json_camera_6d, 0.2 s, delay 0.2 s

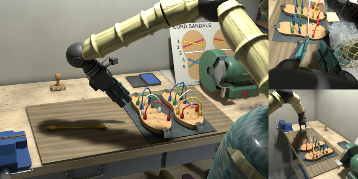R -42 29 1399, 63 63 46, 17 47 -87, 36. Camera 1652, 8 -89 -46
{"arm": {"position": [-0.042, 0.029, 1.399], "rotation": [0.759, -0.624, -0.187, 0.170, 0.467, -0.868], "gripper": 0.036}}

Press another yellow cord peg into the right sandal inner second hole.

{"arm": {"position": [-0.118, 0.062, 1.398], "rotation": [0.572, -0.758, -0.314, 0.138, 0.466, -0.874], "gripper": 0.040}}
